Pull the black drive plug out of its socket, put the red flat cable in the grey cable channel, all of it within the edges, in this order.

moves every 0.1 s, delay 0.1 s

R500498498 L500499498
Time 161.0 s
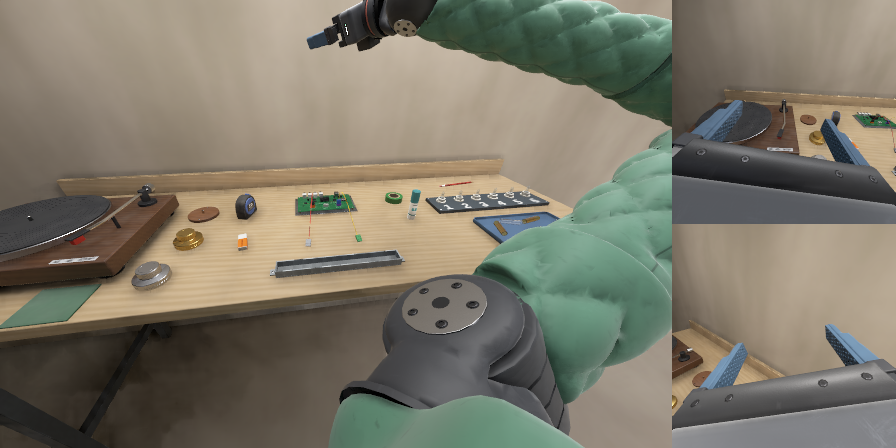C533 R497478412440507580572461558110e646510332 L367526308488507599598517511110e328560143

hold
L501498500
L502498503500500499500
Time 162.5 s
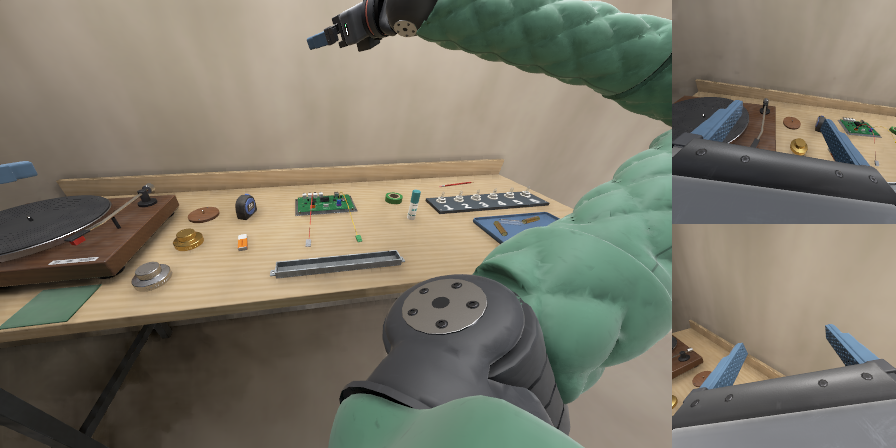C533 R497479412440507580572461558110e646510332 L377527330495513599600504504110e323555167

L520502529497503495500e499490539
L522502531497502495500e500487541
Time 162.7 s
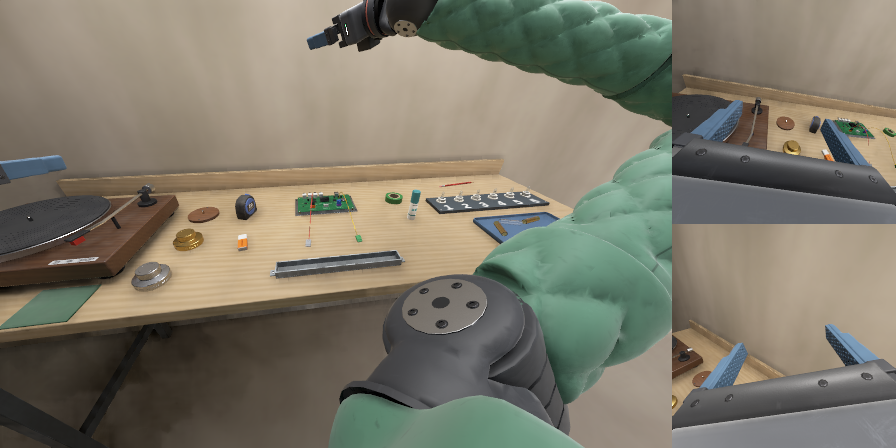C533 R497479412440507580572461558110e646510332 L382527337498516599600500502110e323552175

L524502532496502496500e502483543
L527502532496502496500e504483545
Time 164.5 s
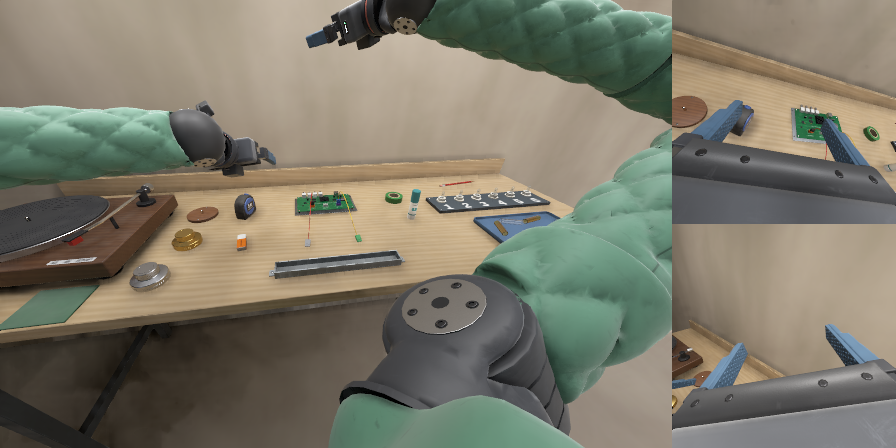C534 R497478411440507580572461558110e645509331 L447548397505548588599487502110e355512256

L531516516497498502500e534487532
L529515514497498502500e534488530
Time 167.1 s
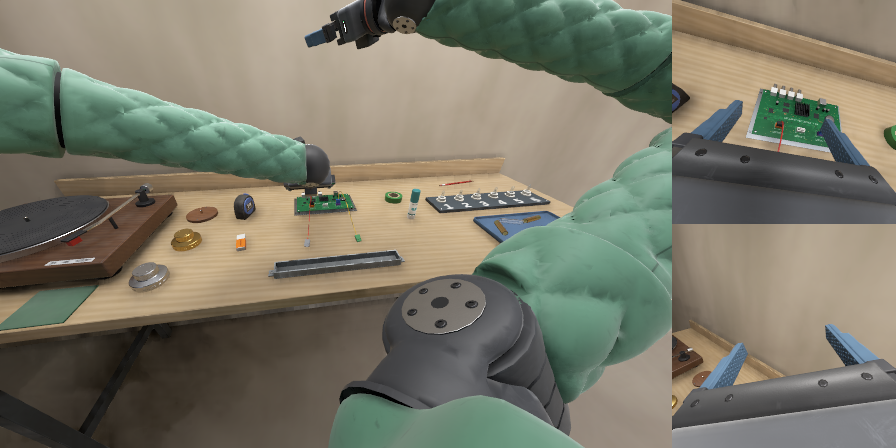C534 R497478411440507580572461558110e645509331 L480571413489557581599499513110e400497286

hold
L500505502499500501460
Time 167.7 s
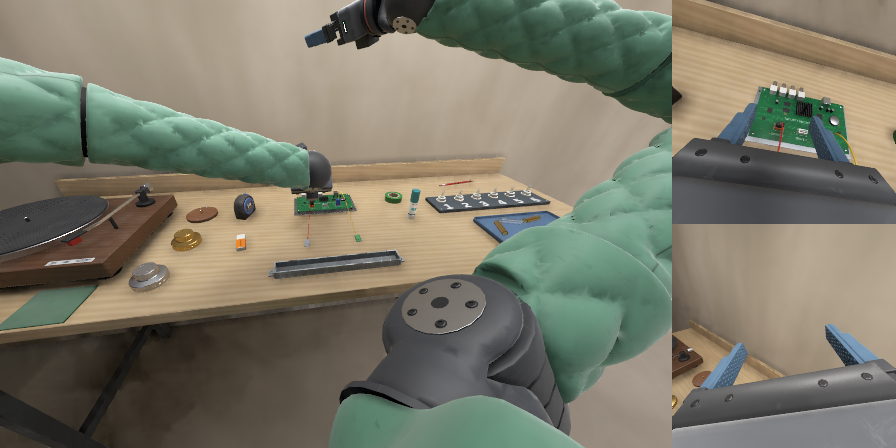C534 R497478411440507580572461558110e644509331 L480577417488558581599500514070e401499289

L501515503500500500460e500524512
L500512500e494528510
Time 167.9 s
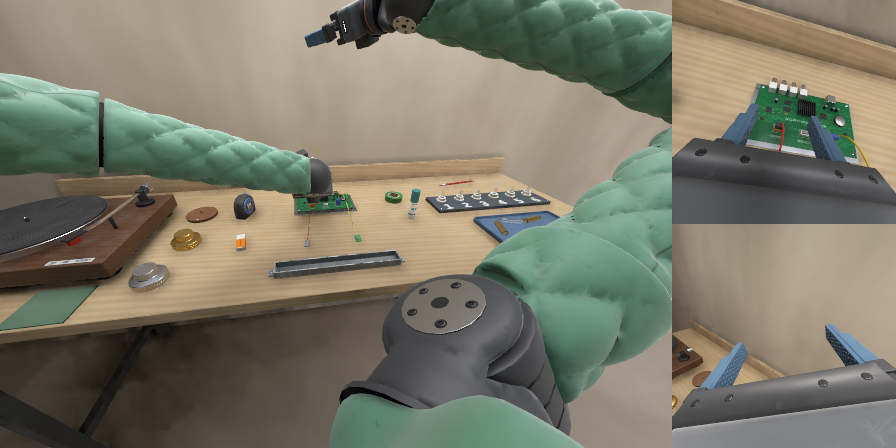C534 R496478411440507580572461558110e644509331 L481582418488558581599500514057e402503291

L499510499e494526508
L500505499e499516506
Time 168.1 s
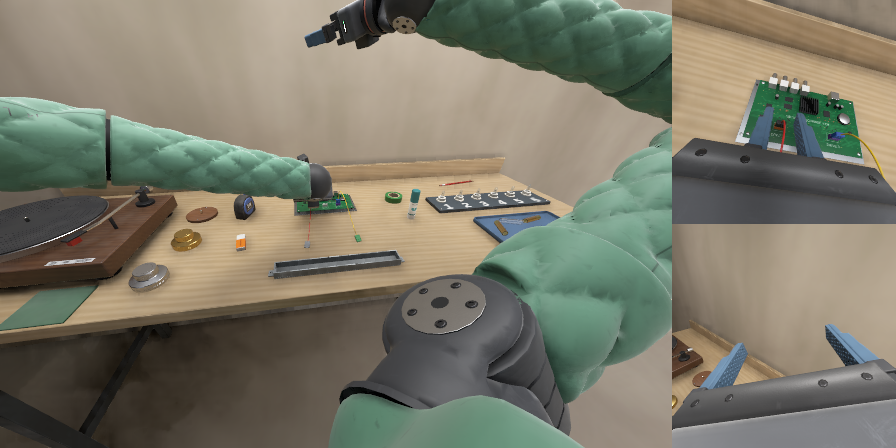C534 R496478411440507580572461558110e645509331 L481585418489558580599500514030e400508292

Le503508505
hold
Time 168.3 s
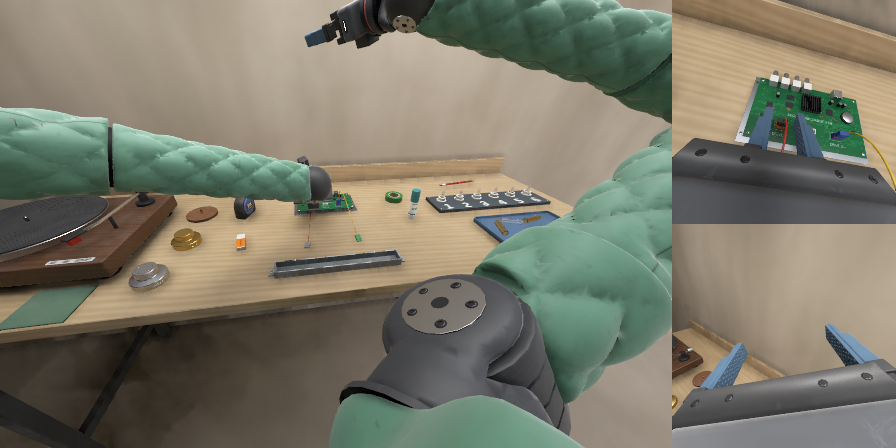C534 R497478411440507580572461558110e645509331 L481586418488558580599500514030e399511293

hold
L500498498501500500470
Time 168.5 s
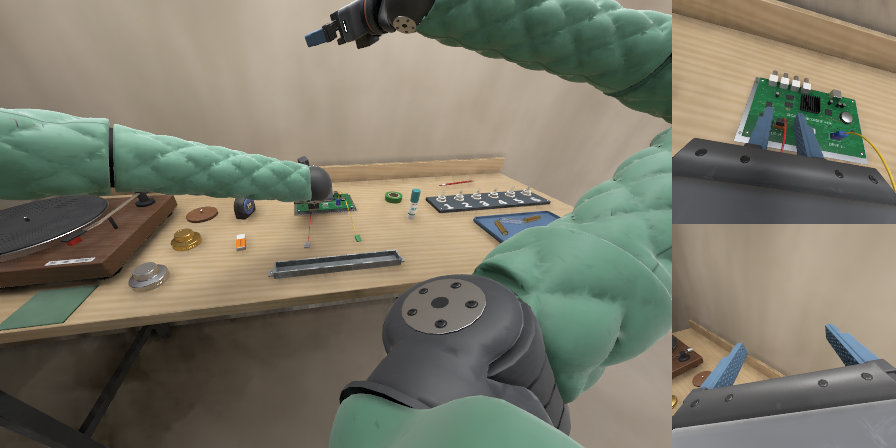C534 R497478411440507580572461558110e645509331 L481586418488558581599500514030e399511293

hold
hold
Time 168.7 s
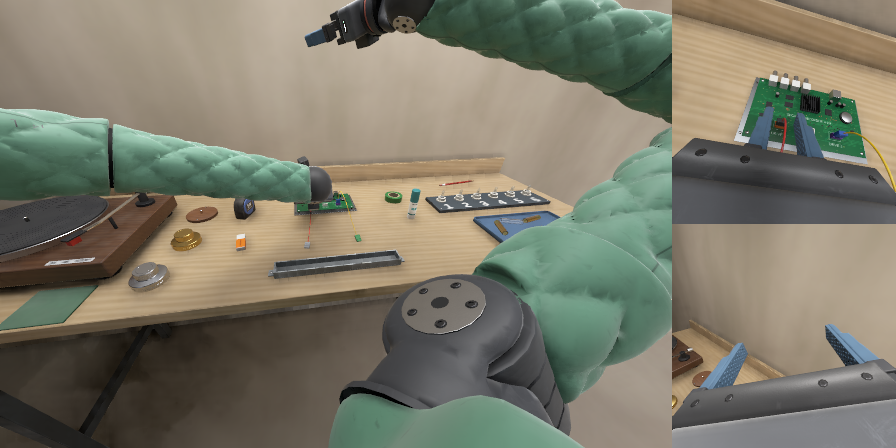C534 R497478411440507580572461558110e645509331 L481586418488558581599500514030e399511293

hold
hold
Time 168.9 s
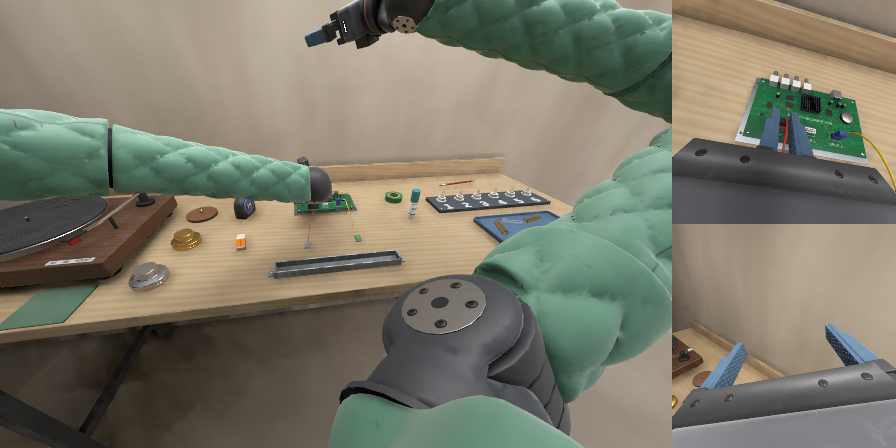C534 R497478411440507580572461558110e645509331 L481586418488558581599500514013e399511293

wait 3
L500496499
L500493499
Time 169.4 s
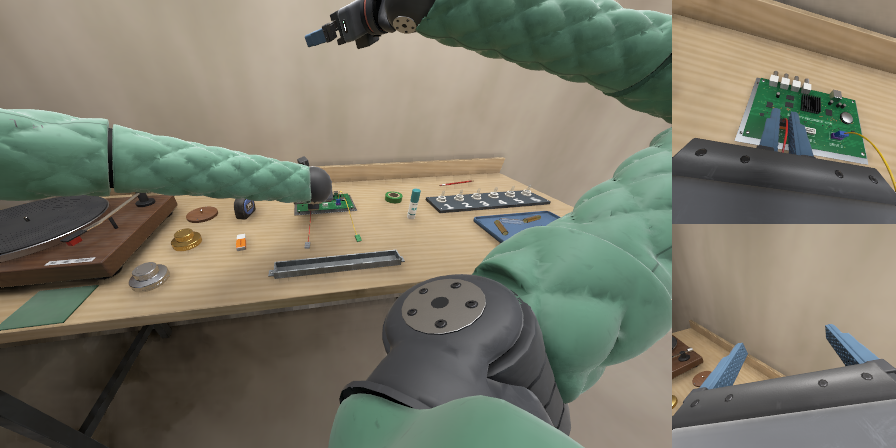C534 R497478411440507580572461558110e645509331 L481586418488558581599500514013e399511293

L500488499
L501484499
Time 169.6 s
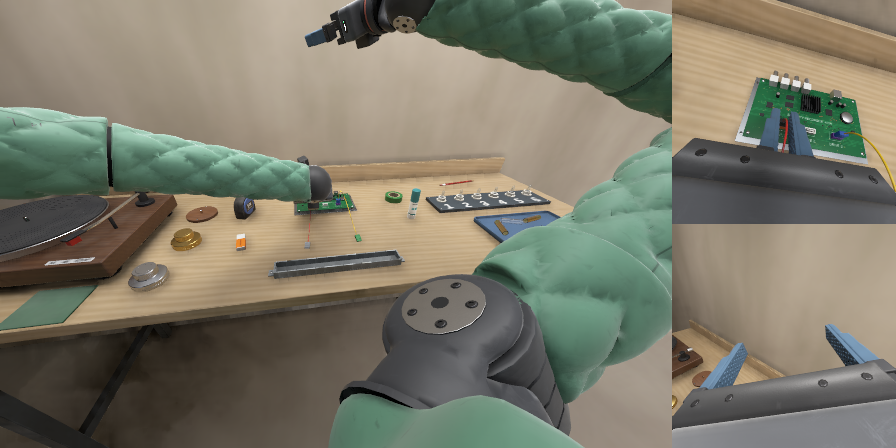C534 R497478411440507580572461558110e645509331 L481585418488558580599501514013e399511292

L501482499
L500486499
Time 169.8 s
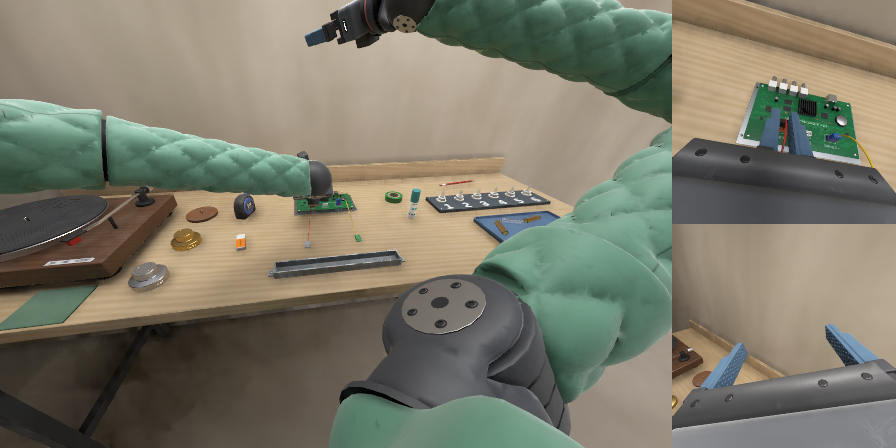C534 R497478411440507580572461558110e645509331 L481581418488558581599500514013e399509292

L499490499
hold
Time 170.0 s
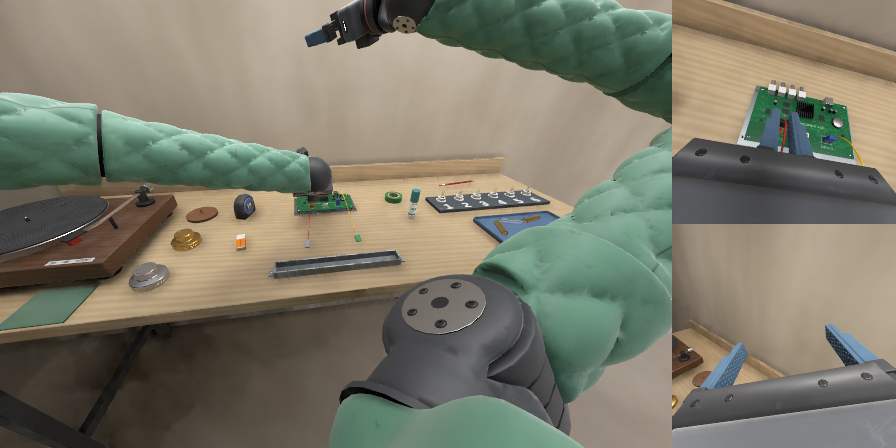C534 R497478411440507580572461558110e645509331 L481579419488558581599500514013e399508292

hold
hold
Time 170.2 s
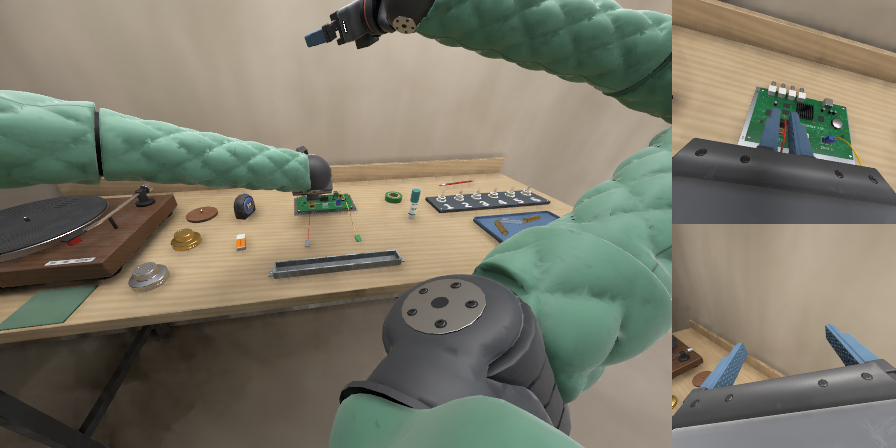C534 R496478411440507580572461558110e645509331 L481579419488558581599500514013e399507291

L501494498
L501489498500501500500
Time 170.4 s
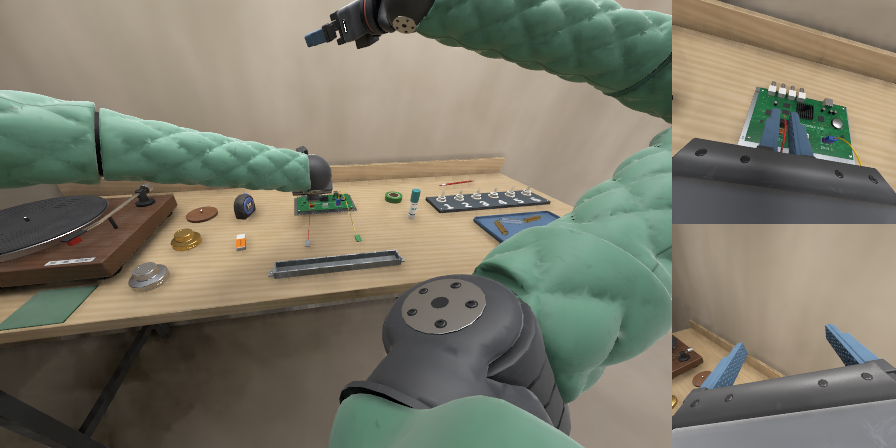C534 R497478411440507580572461558110e645509331 L481579418488558581599500514013e399507291

L502482497501503500500
L504475496503506500500
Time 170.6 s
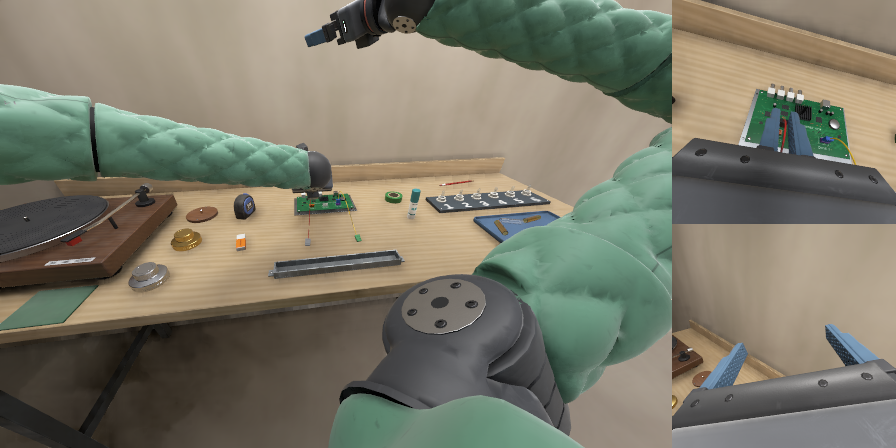C534 R497478411440507580572461558110e645509331 L481576418489557581599500513013e399506291

L506468494504509500500
L508463492504511500500
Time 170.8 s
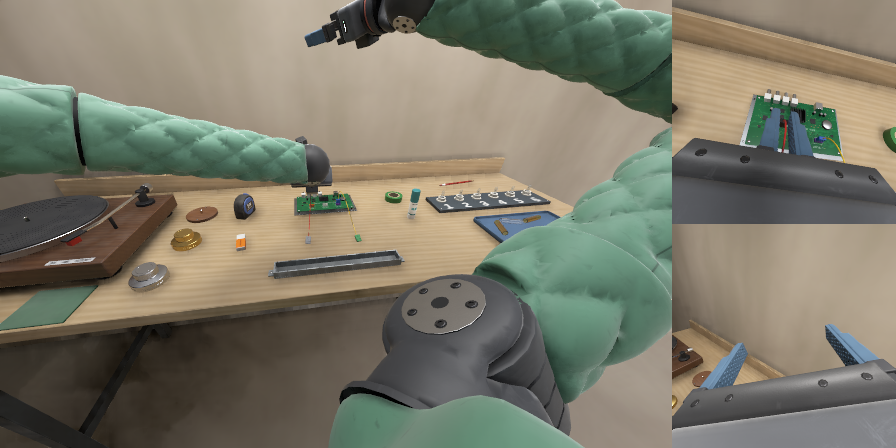C534 R497478411440507580572461558110e645509331 L482570418493555583600500508013e397505289

L510460489505514500500
L511461485505517500500
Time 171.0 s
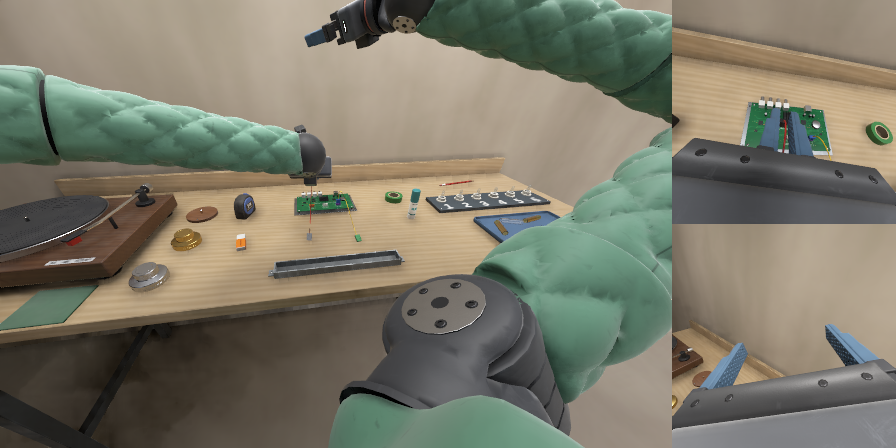C534 R497478411440507580572461558110e645509331 L484562416501553585600500499013e395502286

L512466480505518499500
L513472475505519499500
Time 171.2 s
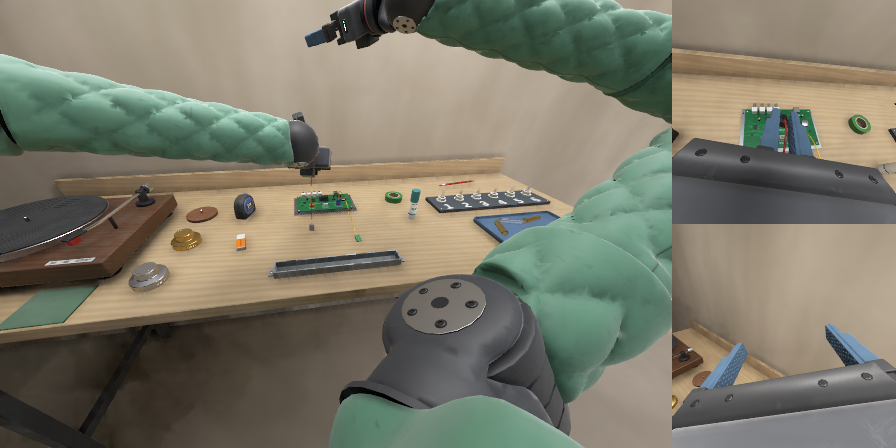C534 R497478411440507580572461558110e645509331 L486554413512550586599501486013e390499282

L513481471505519499500
L513489468505518498500
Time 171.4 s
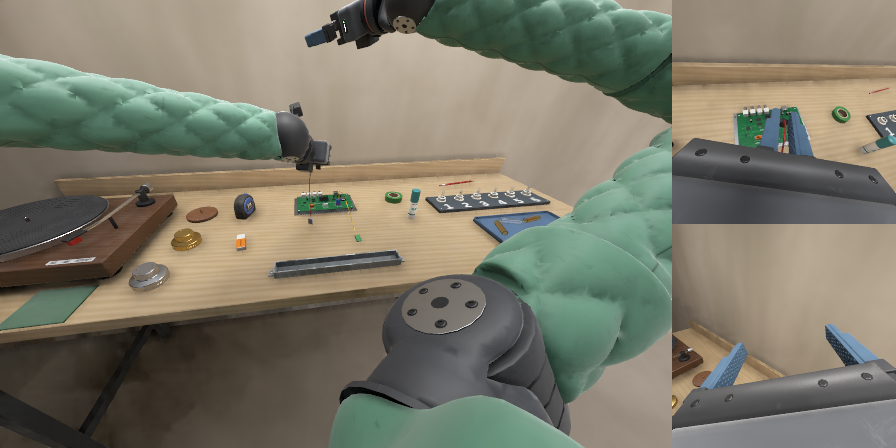C534 R497478411440507580572461558110e645509331 L489549407524546585596501472013e385498278

L513494463504519497500
L513497459503519498500
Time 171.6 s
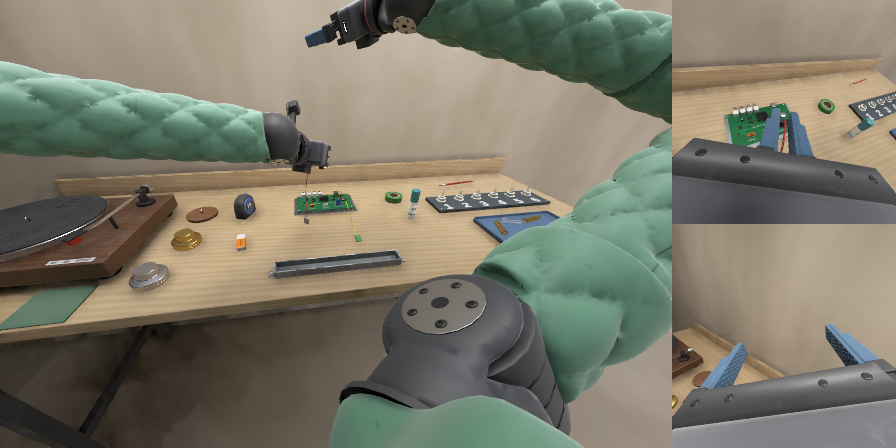C534 R497478411440507580572461558110e645509331 L492547400537543583591500459013e380499274

L513499458502518499500
L513500457501518499500
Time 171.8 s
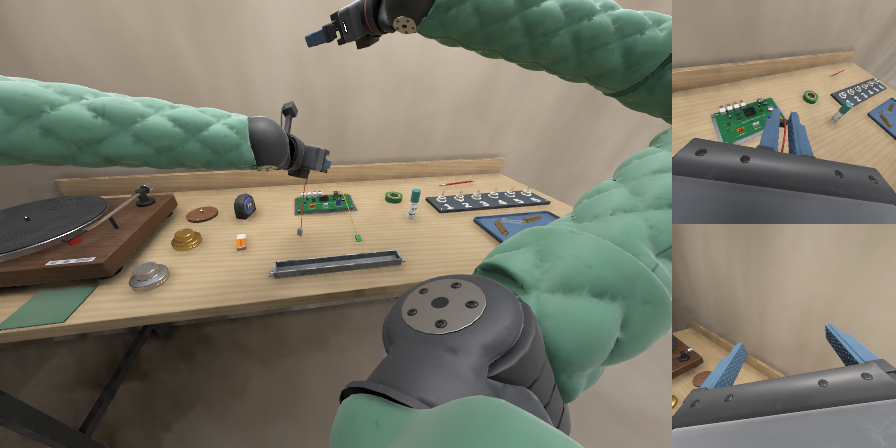C534 R497478411440507579572461558110e645509331 L494547391548540578585500448013e374499269

L512499455501519499500
L511500456500519499500
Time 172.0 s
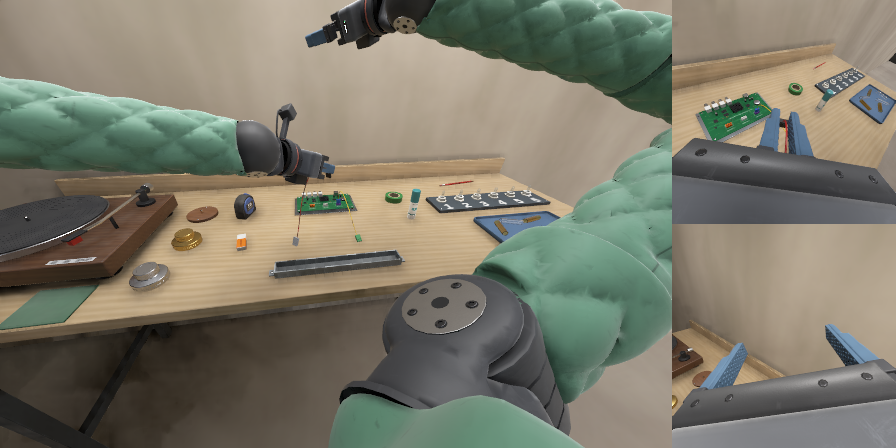C534 R497478411440507580572461558110e645509331 L497547382559539571577501436013e371497265

L511500459499519500500
L510499461499519500500
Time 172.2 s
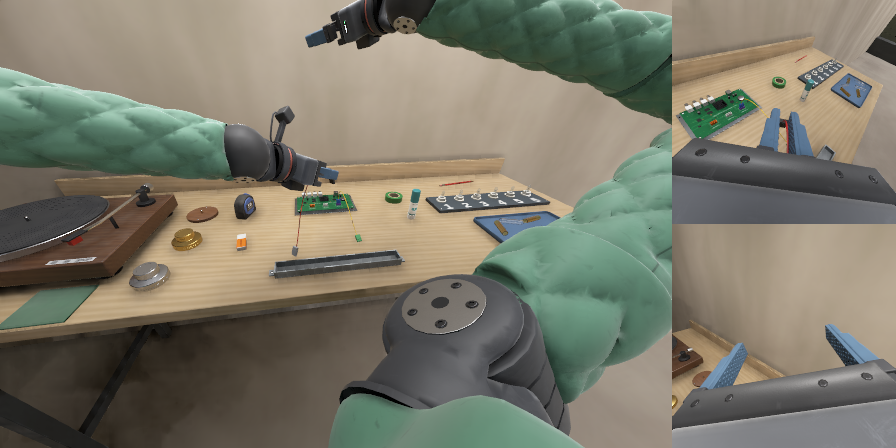C534 R497478411440507580572461558110e645509331 L499547373568539562568500426013e372490259

L509499464499518501500
L507500468499518501500
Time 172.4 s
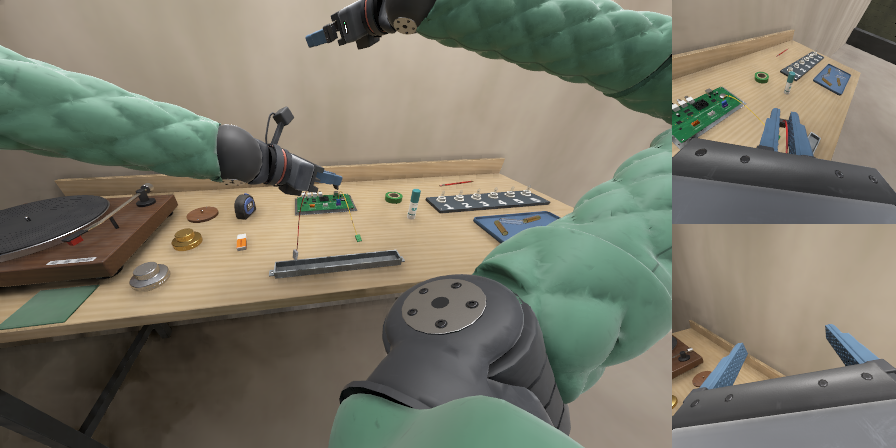C534 R497478411440507580572461558110e645510331 L501547365576539552557500418013e378477254

L506500471499518502500e538464493
L505500475498518503500
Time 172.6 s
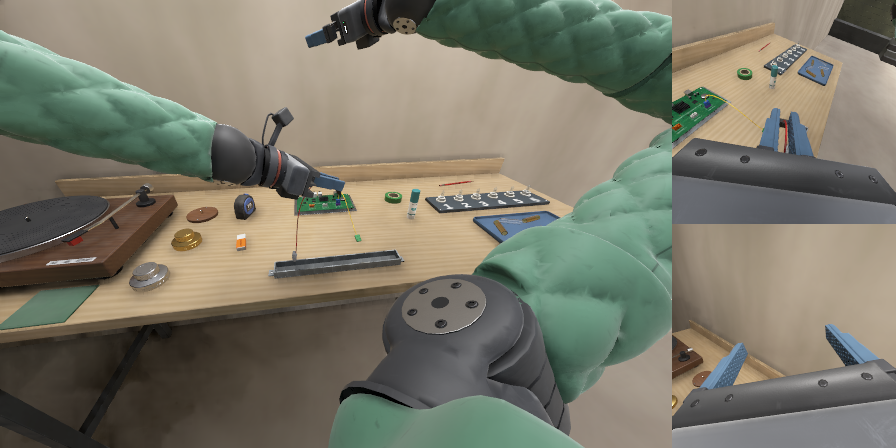C534 R497478411440507580572461558110e645509332 L502547359582540541545500411013e384468250

L505500478498517504500
L504500481498516505500
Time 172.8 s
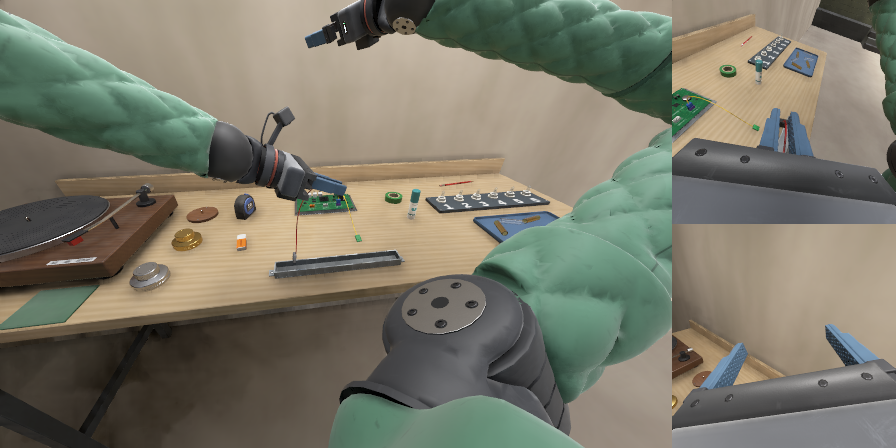C534 R497478411440507580572461558110e645509332 L504547353586542530533500406013e391461248

L502499486499513505500
L502499490499510504500e522491506
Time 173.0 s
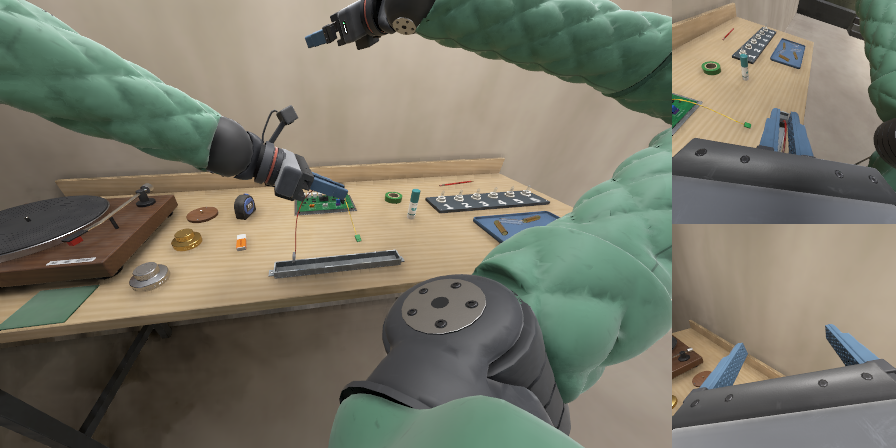C534 R497478411440507580572461558110e645509332 L504547350587546520522500402013e397457247

L501500493499506502500e515496506
L500499496500504501500
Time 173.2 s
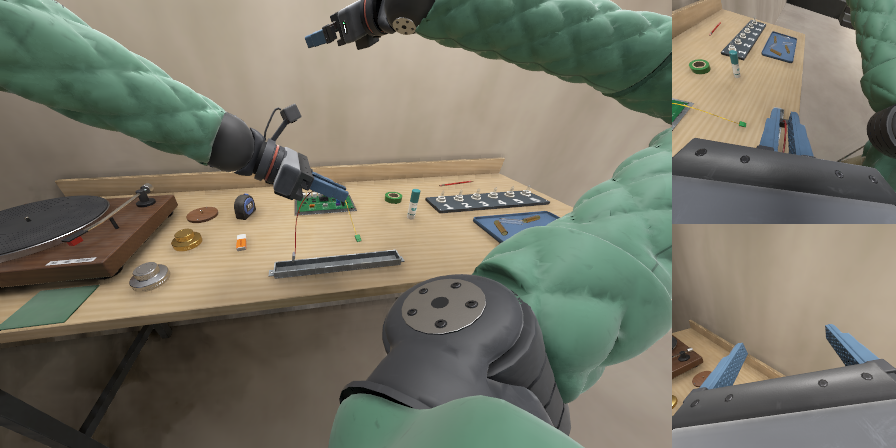C534 R497478411440507580572461558110e645509332 L504547348587548514516500401013e401455247

hold
hold
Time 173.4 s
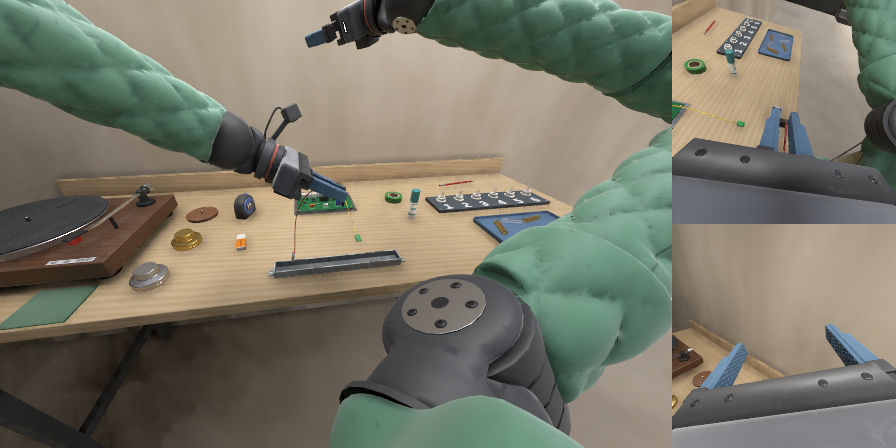C534 R497478411440507580572461558110e644509332 L504547348587549512513500401013e402454247

hold
hold
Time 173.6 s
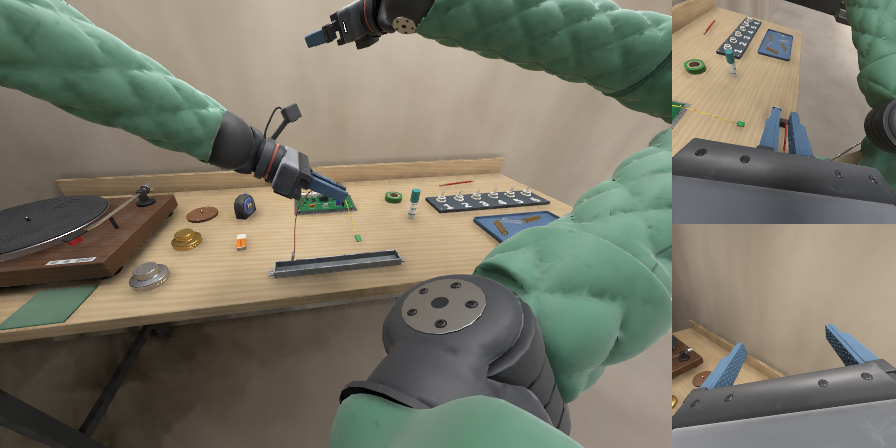C534 R497478411440507580572461558110e645509332 L504547348587548512513500401013e403454248

L501498498
hold
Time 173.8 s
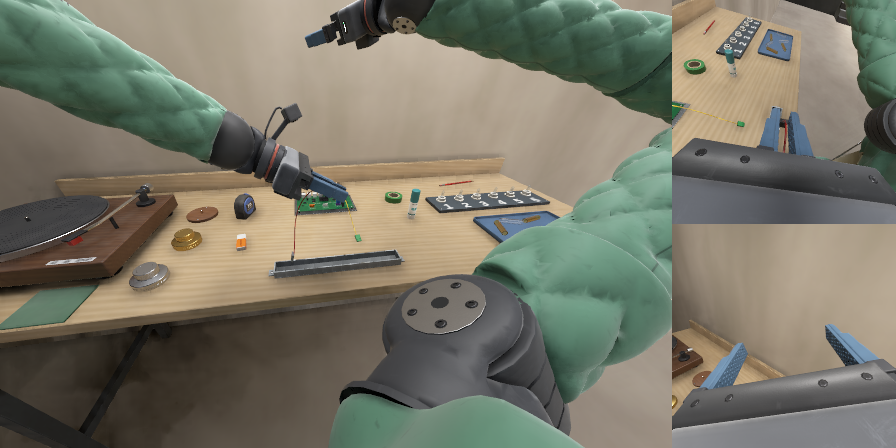C534 R497478411440507580572461558110e645509332 L504547348587548512513500401013e403454248

L501498498
hold
hold
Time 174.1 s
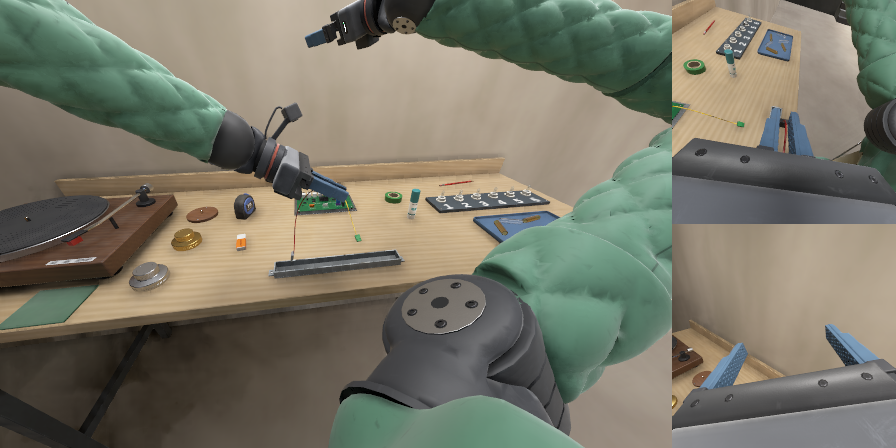C534 R497478411440507580572461558110e645509332 L504547348587548512513500401013e403454248

L501506498
L502515499
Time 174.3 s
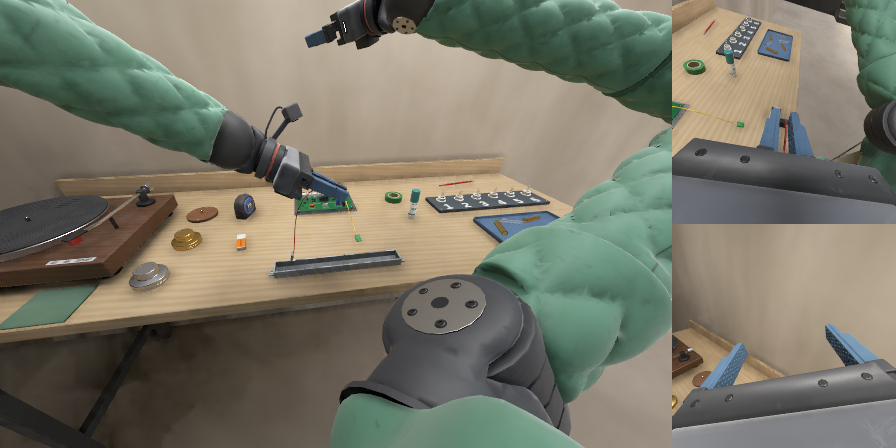C534 R497478411440507580572461558110e645509332 L505547348587548512513500401013e403454248

L504520500e500512518
L506523500
